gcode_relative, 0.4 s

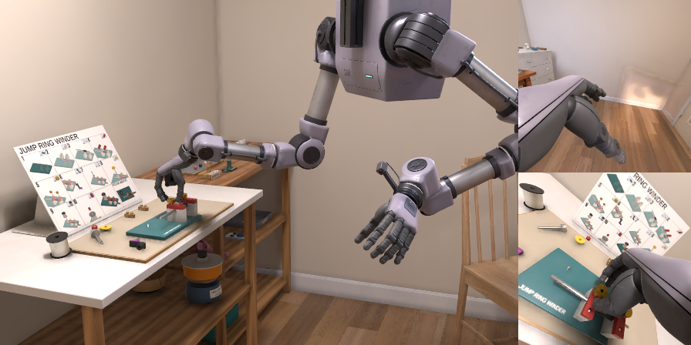R 518 -362 97, -1 -1 -100, 77 -64 0, 32, tips 15 23 124, 23 70 125, 5 70 125, -11 41 64, -27 38 58. L 243 364 164, 72 -6 -69, -24 -95 -17, 96, tips 15 12 123, 26 -105 124, 5 -106 125, -16 -106 122, -40 -102 103. Base. Camera 823 1462 619, -30 -92 -24, -95 31 -2

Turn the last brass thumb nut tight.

T1 G91 G1 X-1.3 Y1.3 Z-0.5 A0.1 B0.5 C49.2 S31.4
T1 M100 (ring) 0.2 -0.8 1.3
